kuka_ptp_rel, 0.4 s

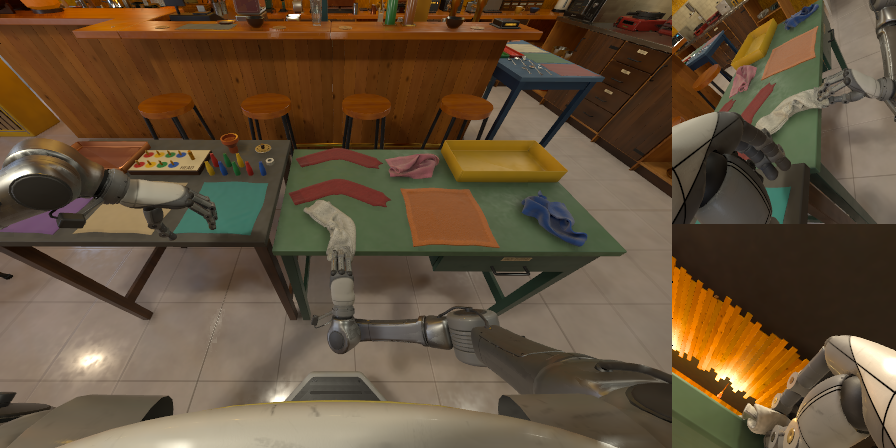R joints 28 17 -90 70 -90 -100 125, 508 -4 805, 100 0 -9, 9 0 100, 4, tips 16 38 135, 25 58 137, 7 59 137, -11 52 131. L joints 8 87 -5 135 99 -58 -15, 461 343 1000, 0 0 -100, -50 87 0, 69, tips 12 -8 134, 25 -94 135, 7 -93 135, -11 -94 131. Torso joints 720. Base. Head 0 50. Camera 130 2 1415, 64 0 -77, 0 -100 0

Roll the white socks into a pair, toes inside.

R: PTP_REL {A1 0.01, A2 0.43, A3 0.09, A4 1.32, A5 0.57, A6 0.65, A7 -0.81}
R: GRIP(0.0)
R: SET_thumb({thumb_x 1.3, thumb_y 2.7, thumb_z -0.9})
R: SET_index({index_x 0.0, index_y -2.9, index_z -0.6})
R: SET_middle({middle_x 0.5, middle_y -1.3, middle_z 0.1})
L: GRIP(69.3)
